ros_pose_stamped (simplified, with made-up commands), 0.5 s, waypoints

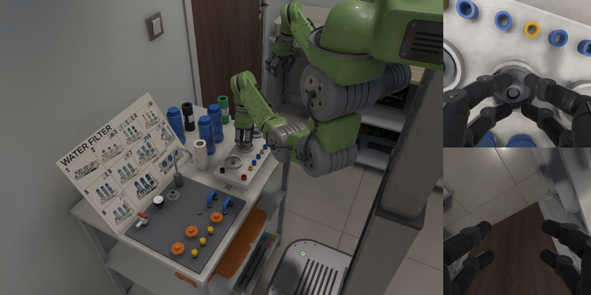R 435 -427 208, 18 -10 -98, 50 86 0, 52, tips 18 -34 147, 18 34 147, -18 34 147, -18 -34 147. L 431 -89 69, -1 1 -100, -25 97 1, 11, tips 19 15 146, 18 -13 146, -18 -13 145, -18 13 146. Base. Camera -12 793 912, 40 -64 -66, -87 -49 -5
right_pose: {position: {x: 0.4350, y: -0.4267, z: 0.2081}, orientation: {x: 0.259, y: 0.960, z: -0.025, w: 0.100}}
right_gripper: {position: 0.0521}
right_thumb: {thumb_x: 0.0184, thumb_y: -0.0341, thumb_z: 0.1468}
right_index: {index_x: 0.0184, index_y: 0.0340, index_z: 0.1468}
right_middle: {middle_x: -0.0184, middle_y: 0.0340, middle_z: 0.1468}
right_ring: {ring_x: -0.0184, ring_y: -0.0340, ring_z: 0.1468}
left_pose: {position: {x: 0.4311, y: -0.0893, z: 0.0685}, orientation: {x: 0.125, y: -0.992, z: -0.005, w: 0.005}}
left_gripper: {position: 0.0113}
left_thumb: {thumb_x: 0.0185, thumb_y: 0.0146, thumb_z: 0.1459}
left_index: {index_x: 0.0184, index_y: -0.0127, index_z: 0.1455}
left_middle: {middle_x: -0.0184, middle_y: -0.0126, middle_z: 0.1453}
left_ring: {ring_x: -0.0184, ring_y: 0.0127, ring_z: 0.1457}
base: {forward: 0.0000, left: 0.0000, turn_left: 0.000}

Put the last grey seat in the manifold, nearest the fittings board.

right_pose: {position: {x: 0.4347, y: -0.4263, z: 0.2084}, orientation: {x: 0.259, y: 0.960, z: -0.026, w: 0.100}}
right_gripper: {position: 0.0523}
right_thumb: {thumb_x: 0.0184, thumb_y: -0.0340, thumb_z: 0.1468}
right_index: {index_x: 0.0184, index_y: 0.0339, index_z: 0.1471}
right_middle: {middle_x: -0.0184, middle_y: 0.0339, middle_z: 0.1471}
right_ring: {ring_x: -0.0184, ring_y: -0.0339, ring_z: 0.1471}
left_pose: {position: {x: 0.4041, y: 0.0809, z: 0.0947}, orientation: {x: -0.141, y: -0.990, z: 0.001, w: -0.023}}
left_gripper: {position: 0.0150}
left_thumb: {thumb_x: 0.0185, thumb_y: 0.0154, thumb_z: 0.1465}
left_index: {index_x: 0.0184, index_y: -0.0151, index_z: 0.1466}
left_middle: {middle_x: -0.0184, middle_y: -0.0163, middle_z: 0.1461}
left_ring: {ring_x: -0.0184, ring_y: 0.0157, ring_z: 0.1466}
base: {forward: 0.0001, left: 0.0002, turn_left: 0.000}
